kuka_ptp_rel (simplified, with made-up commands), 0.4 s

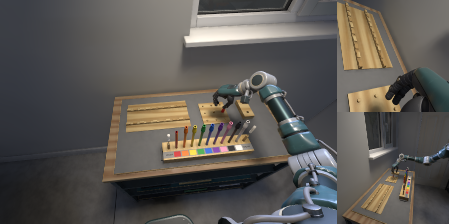R joints 26 49 -13 77 77 -70 -46, 566 -361 141, 1 2 -100, 75 67 2, 23, tips 15 28 124, 24 66 125, 7 65 125, -10 40 66, -22 39 60. Torso joints 822. Base. Head -10 52. Camera 127 -19 716, 60 -10 -79, -17 -98 0

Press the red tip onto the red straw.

PTP_REL {A1 9.21, A2 -4.74, A3 -2.08, A4 -21.42, A5 -0.31, A6 1.22, A7 -13.80}
GRIP(22.8)
